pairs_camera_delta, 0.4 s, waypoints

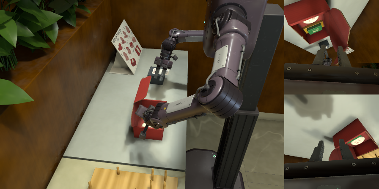R 102 -105 1581, -29 93 22, 65 36 -67, 37. L 13 88 1204, -17 -4 98, -86 -49 -17, 29. Base. Camera 1027, -2 -80 -60

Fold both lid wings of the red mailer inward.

R: position x=-63 y=+1 z=-17 rotation rx=-8.0 ry=-26.9 rz=-8.1 grip=-8 | L: position x=-62 y=+60 z=+8 rotation rx=-8.3 ry=+13.2 rz=-21.1 | base forward=+0 left=+0 turn_left=+0.0
